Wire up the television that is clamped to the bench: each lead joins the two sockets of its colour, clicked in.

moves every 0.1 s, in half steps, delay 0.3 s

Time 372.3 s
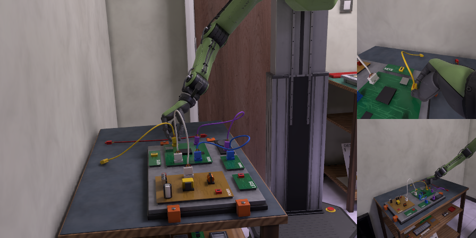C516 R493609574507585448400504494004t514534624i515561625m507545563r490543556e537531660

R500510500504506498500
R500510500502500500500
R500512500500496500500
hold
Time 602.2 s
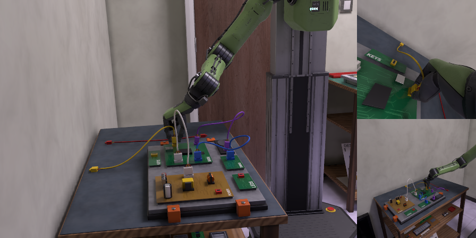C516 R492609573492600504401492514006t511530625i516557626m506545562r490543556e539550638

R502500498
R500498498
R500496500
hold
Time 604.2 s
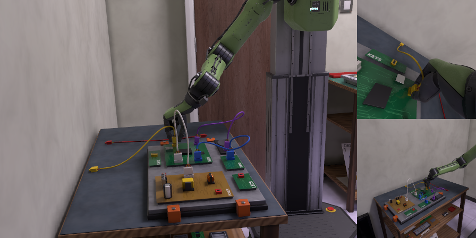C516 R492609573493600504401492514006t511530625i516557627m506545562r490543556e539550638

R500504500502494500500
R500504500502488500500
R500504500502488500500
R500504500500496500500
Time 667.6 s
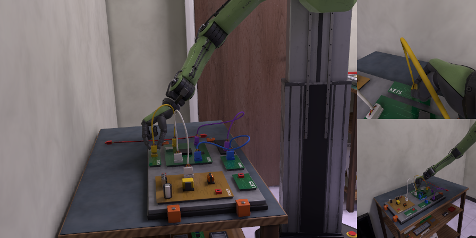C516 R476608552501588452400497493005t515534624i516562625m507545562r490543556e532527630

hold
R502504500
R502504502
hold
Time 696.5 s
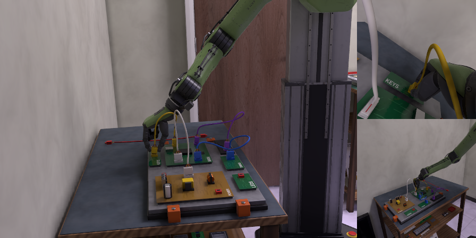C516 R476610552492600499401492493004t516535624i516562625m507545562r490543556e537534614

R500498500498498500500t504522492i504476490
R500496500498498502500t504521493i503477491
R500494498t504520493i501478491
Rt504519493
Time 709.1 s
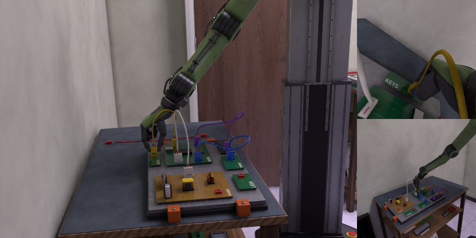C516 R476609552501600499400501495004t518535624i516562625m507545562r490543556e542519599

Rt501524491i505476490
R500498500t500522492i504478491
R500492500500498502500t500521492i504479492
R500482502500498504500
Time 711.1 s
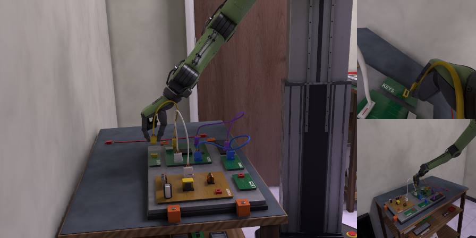C516 R476603552494600498400494492005t515534624i515562625m507545562r490543556e539524612

hold
hold
Rt500518494
hold
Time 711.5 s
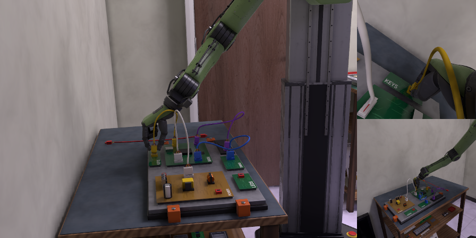C516 R476609552494600498400494492005t515534624i515562625m507545562r490543556e539528612

Rt501519493i504480492
R500502498
R502502496500502500500
R502502496500504498500
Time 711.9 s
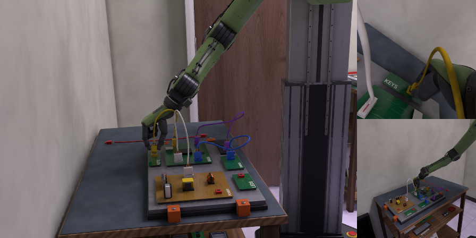C516 R476608552494600498400494492005t514534624i515562625m507545562r490543556e539528612

R500502498
R500504498t504520493
R500504500
hold
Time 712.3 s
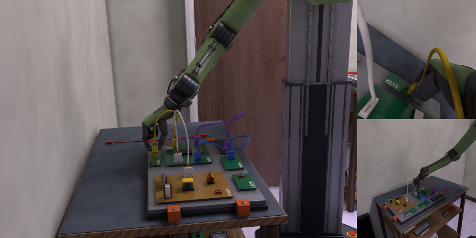C516 R476609552495600499400495494004t513534624i517562625m507545562r490543556e539528610

R500504502500502500500
R500506502
R500506500500504498500t506520493
hold
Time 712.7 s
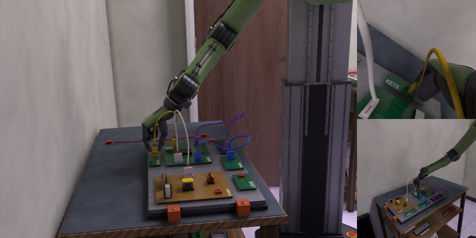C516 R476609552495600499400495494004t513534624i517561625m507545562r490543556e539528610

R500506502502502498500
hold
hold
R500506502502502498500t505524491i502477491m500500501
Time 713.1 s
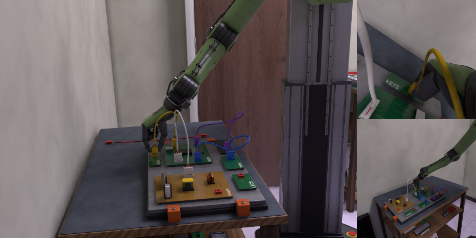C516 R476609552496600499400496496005t514534624i517561625m507545562r490543556e539528609

R500508502502504498500t506533485i504469485
R500508502502504498500t506534484i506468484
R500508504502504498500t506534484i507468484
R500510504504504498500
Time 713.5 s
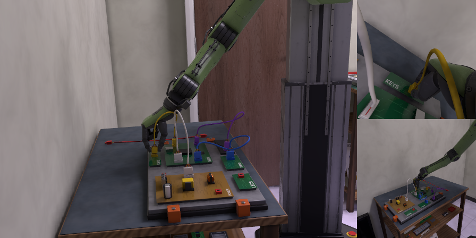C516 R476610552496600500400496497005t515534624i515561625m507545562r490543556e539528608

hold
R500510504502502498500
R500510504
hold
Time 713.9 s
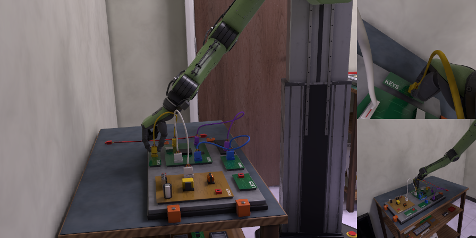C516 R476610552497600501400497500004t515534624i515561625m507545563r490543556e540528606

hold
Rt506539480i508463479
R498512504t507540479i509462478
R497514506502500498500t507540478
hold
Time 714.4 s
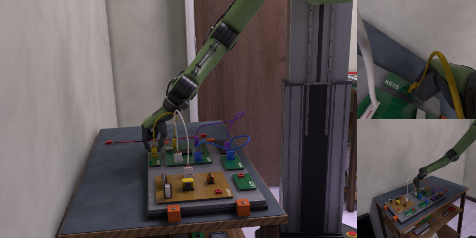C516 R476610552497600501400497500004t515534624i515561625m507545563r490543556e540528605

R497514506502500498500
R497516506i509461477
hold
R499514506502502498500
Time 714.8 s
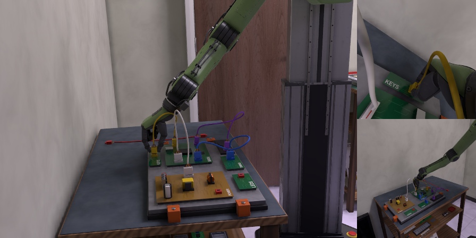C516 R476610552498600502400498500003t515535624i515562625m507545563r490543556e540528605

hold
hold
R499514508
R499516508502502498500
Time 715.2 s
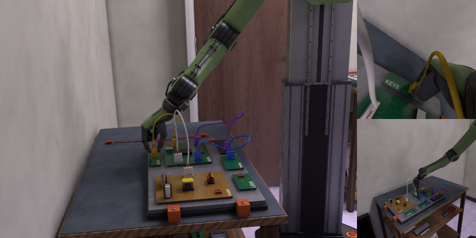C516 R476610552498600502400498501003t514535624i515562625m507545563r490543556e540528604

hold
R499518508502502496500
R499520508502504496500t507541477
hold
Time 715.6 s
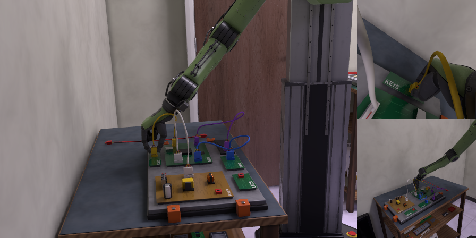C516 R476610552498600503400498501003t514535624i515562625m507545563r490543556e540528604

hold
R501520508
hold
R501522508
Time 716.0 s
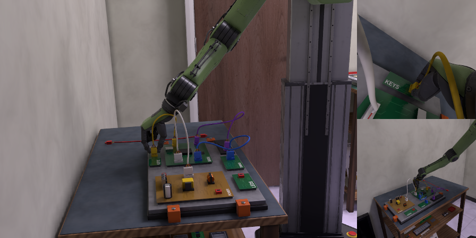C516 R476611552499600503400499503003t514535624i515562625m507545563r490543556e540528602

R501518508
R503518508502502496500
hold
hold
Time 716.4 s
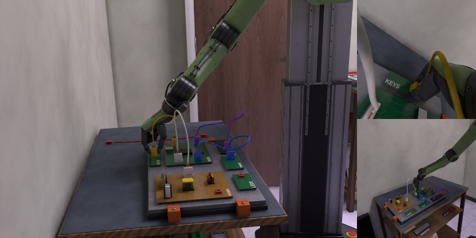C516 R476612552499600503400499503003t514535624i515562625m507545563r490543556e540528602

R501516506502498498500t505532485i506468485
R499512506504496498500t502511497i502488497
R499510506504494498500t500499500i500501500
R500508504504494498500t500498500i500502500
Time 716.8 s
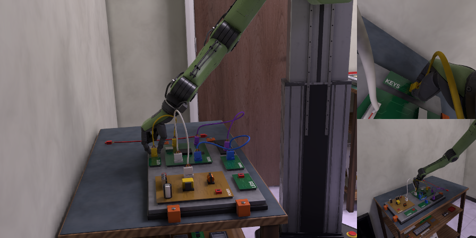C516 R476612552500600503400500504003t514536624i515562625m507545563r490543556e540528601

R498504502504492500500t500498500i500503500
R498496500504492500500t500497500i500504500
R498492500t501487500i500511500m500499505r500498504
R498490500502496502500t501487499i500507500m500498507r500499505
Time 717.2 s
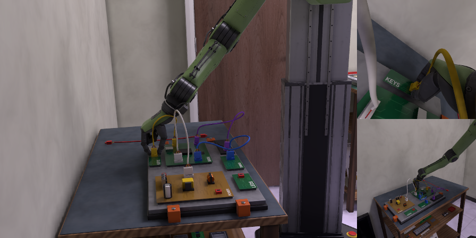C516 R476613552500600506400500499008t514532624i516565625m507545563r490543556e540528602

R498486504504498502500t501492500i500503500m499499507r500499505
R497480510506500503500m499500506r500499505
R494470517506502505500t500501500r500499504
R491460523507502509500t500501500r500499503
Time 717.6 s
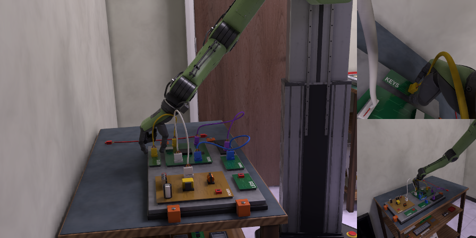C516 R475610552498600508400499495023t515520624i515573625m507543570r490542561e540528603

R485450528511500509500m500500501r500499502
R480444530515500510500
R475438527523502509500
R473438523528502505500
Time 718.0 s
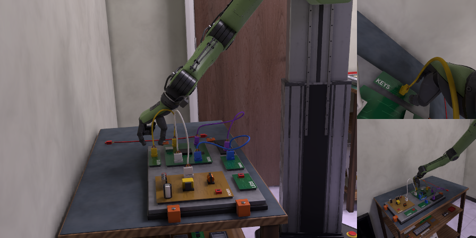C516 R474604556494599512400495496023t515520624i516573625m506543573r490540565e538527608

R476446517526502503500
R480456514522502501500
R489474507514502500500
R496488504
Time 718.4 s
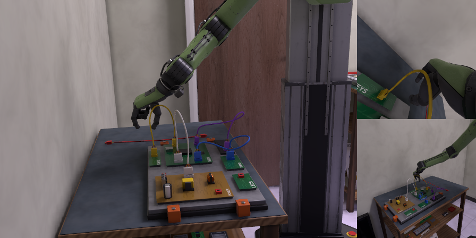C516 R468590563489595530401490496022t515521624i515573625m506543574r490540566e532522611

hold
hold
R483496504500488504500t500503500i499497500
R461490508501472508500t501510499i501491499r500500499
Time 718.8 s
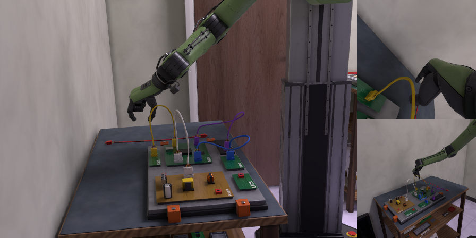C516 R466587564490593536401491496022t515521624i516573625m506543574r490540566e531521609

R436480515502450514500t500502500i500498500r500501500
R419472519506432519500t501511498i501489498r500500499
R421470523508422519500t500497501i499503501r500500501
R431472524510420515500
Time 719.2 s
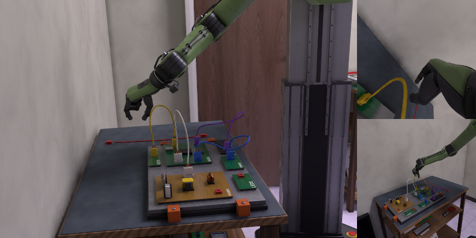C516 R461585565482592535402487483014t515526624i516568625m506543574r490540565e530519612

R447476524513424510500i499506501
R461480526513428506500
R472480529514430502500
R480480532514432498500
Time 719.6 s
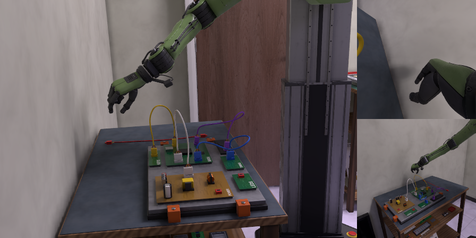C516 R444580569454586523428479434016t515525624i515569626m506543574r490540566e522508626

R488478535515434496500
R497474540515434496500
R505468545515436494500
R513464548513440491500
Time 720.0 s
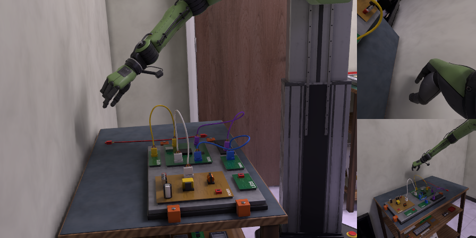C516 R438575576446584505474489404018t515524625i515570625m506543574r490540566e516492632

R515468540511452491500
R515476528507468493500
R509488513502484496500
hold
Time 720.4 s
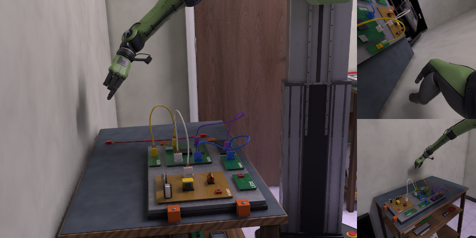C516 R439569584450586492512498401018t515524625i515570625m506543574r490540566e513486632

R502500500
hold
hold
hold
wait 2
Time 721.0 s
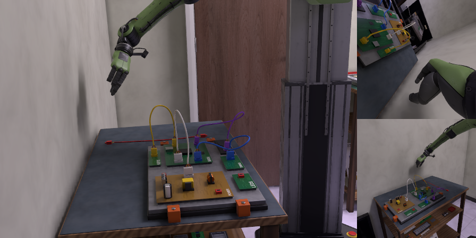C516 R441567586453587489522500402018t515524625i515570625m506543574r490540566e513483631

B497500495
B491500482
B483501466
R501498510500500500500 B480501459
B484500468
R502498502
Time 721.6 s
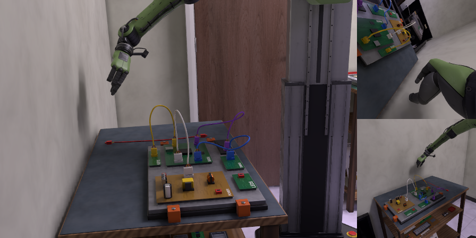C516 R440567590453588490520500402018t515524625i515570625m506543574r490540566e513483635

R502500486
hold
hold
hold
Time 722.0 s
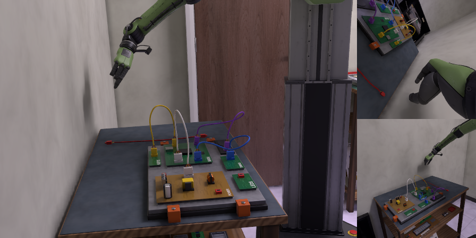C516 R439567617452588494511499401018t515524625i515570625m506543574r490540566e515483652

hold
hold
hold
hold
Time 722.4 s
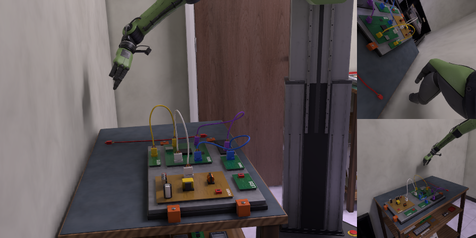C516 R439567613452588494512500401018t515524625i515570625m506543574r490540566e515483651

hold
hold
R502498500
hold
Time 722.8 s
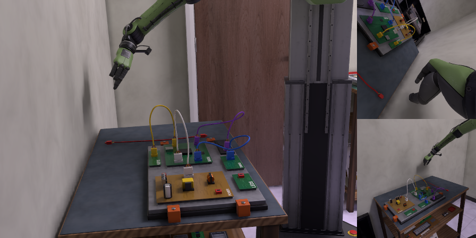C516 R439567613452588494512500401018t515524625i515570625m506543574r490540566e515483651

hold
R500500498
hold
hold
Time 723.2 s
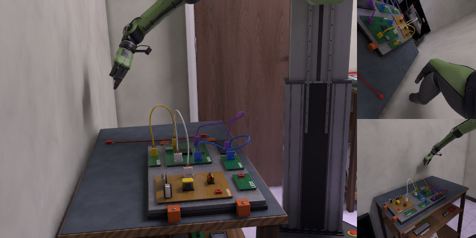C516 R439567614452588494512500401018t515524625i515570625m506543574r490540566e515483651

R502506500e500506500
R500516500e500518500
R500530500e500530500
R500540500e500540500
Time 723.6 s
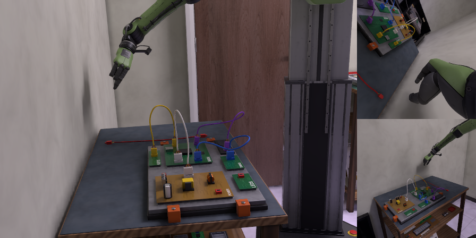C516 R439567613452588494512500401018t515524625i515570625m506543574r490540566e515483651

R500550500e502546502
R500556500e502552502
R498554498e502552502
R498550498e502550500
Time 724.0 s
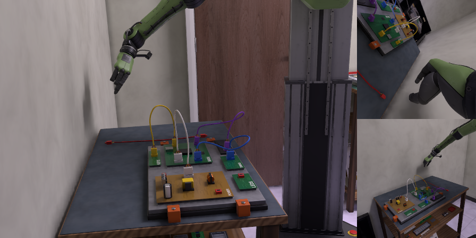C516 R439574613452588494512500401018t515524625i515570625m506543574r490540566e515491652

R498548498e500546500
R498550500e500548500
R498548500e500548500
R498548500e500548500
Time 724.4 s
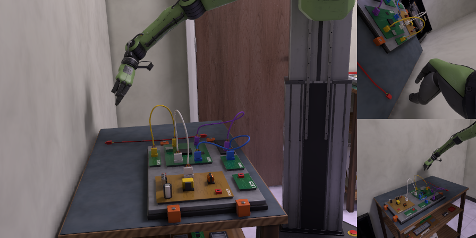C516 R440585613451587495511500401018t515524625i515570625m506543574r490540566e515502652

R498546498e500546500
R498546500e500546500
R498548500e500548500
R498548500e500548500
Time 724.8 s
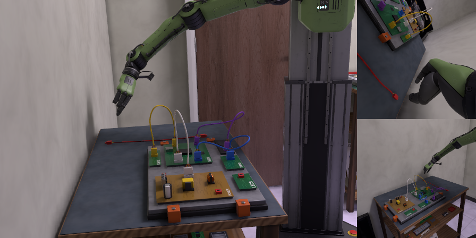C516 R440594613451587494511500401018t515524625i515570625m506543574r490540566e515509652

R498550500e500548500
R498544500e500546500
R498536500e498540498
R498522498e498526498
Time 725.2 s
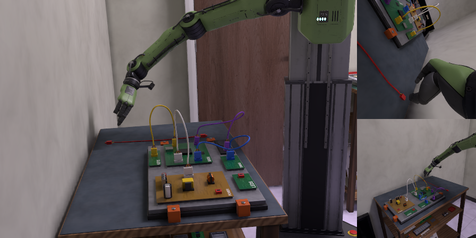C516 R439605613451587494511500401018t515524625i515570625m506543574r490540566e515522652

hold
hold
hold
hold
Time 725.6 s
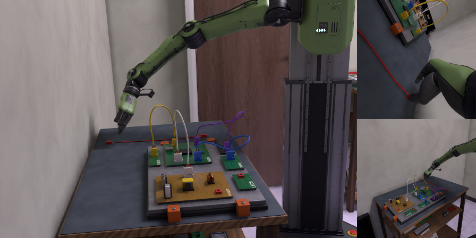C516 R439611613452588494512500401018t515524625i515570625m506543574r490540566e515527651

hold
R492512501495502509500
R484522500492502521500
R478532499493504529500
